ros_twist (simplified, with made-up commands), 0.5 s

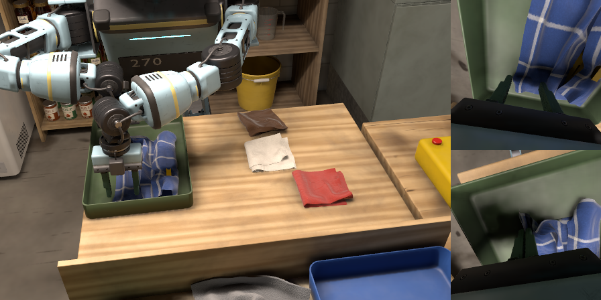R 347 -129 27, -8 2 -100, 0 100 2, 2. L 558 -124 33, 9 -2 -100, 1 100 -2, 56. Base. Camera 1440 21 832, -78 10 -62, 14 99 -1

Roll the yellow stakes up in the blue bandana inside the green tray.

right_twist: {linear: {x: 0.000, y: 0.000, z: 0.000}, angular: {x: 0.00, y: 0.00, z: 0.00}}
right_gripper: {position: 0.000}
left_twist: {linear: {x: -0.003, y: -0.007, z: -0.021}, angular: {x: 0.00, y: 0.02, z: 0.00}}
left_gripper: {position: 0.058}
cmd_vel: {linear: {x: 0.000, y: 0.000}, angular: {z: 0.000}}
